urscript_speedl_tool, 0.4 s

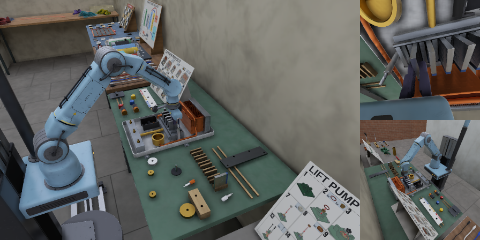R -54 691 997, 0 100 0, -39 0 92, 9. Base. Camera 772, -2 57 82, 100 3 0

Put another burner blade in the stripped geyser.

speedl(in_tool([-0.001, 0.001, 0.015, 0.00, 0.00, 0.00]), a=5)
rq_move(255)
set_base([0.000, 0.000, 0.000])
